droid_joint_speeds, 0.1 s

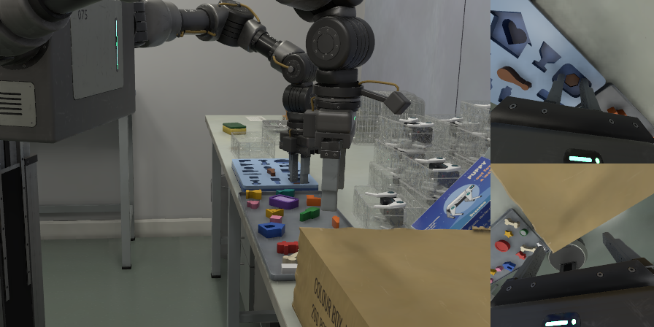R joints 110 22 -114 87 -75 19 154, 582 -206 204, 0 0 -100, 0 -100 0, 110. L joints 96 69 -123 95 -62 0 -15, 431 545 30, 1 0 -100, 76 -65 0, 30. Torso joints 687. Camera 656 -1138 452, -21 95 -22, 98 22 2

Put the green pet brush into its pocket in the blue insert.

[0.00, 0.01, 0.00, 0.01, 0.00, 0.00, 0.01, 0.00, 0.17, 0.06, 0.06, 0.11, -0.21, 0.02, 0.04, 0.65, 0.000]
